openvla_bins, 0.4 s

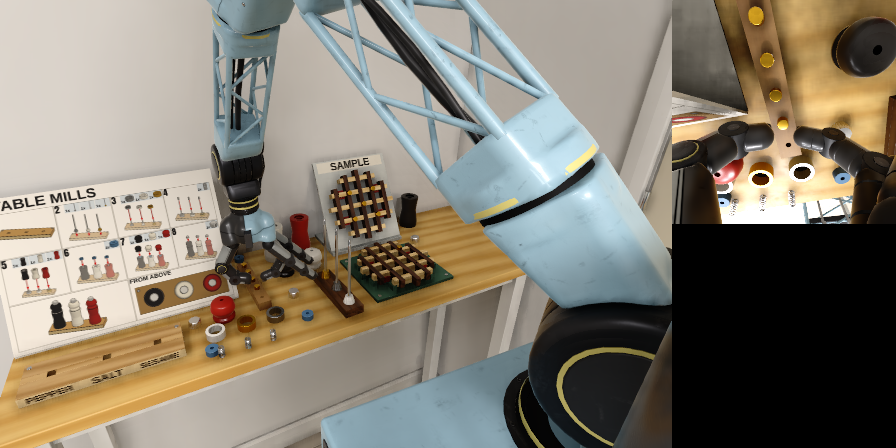R -179 126 884, 4 89 46, 97 -14 18, 18, tips 0 -22 158, 30 125 157, 0 19 160, -30 123 159. Base. Camera 547, -1 -90 -44

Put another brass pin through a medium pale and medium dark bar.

128 139 133 128 129 128 30 128 128 128 128 128 128 128 128 128 128 128 128 128 128 128
